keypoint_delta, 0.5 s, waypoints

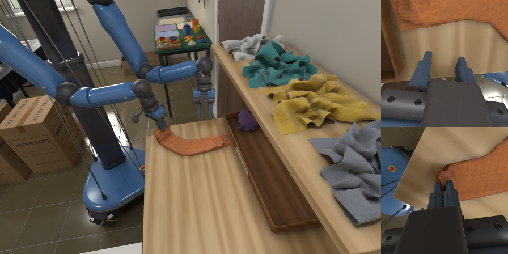R -174 606 725, 19 97 12, 78 -8 -63, 7. L 21 583 764, -3 97 -24, -99 0 12, 42. Base. Camera 668, -5 65 76, 100 8 0

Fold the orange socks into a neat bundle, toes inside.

R536487472501501499508499494 L500500500 B500500500
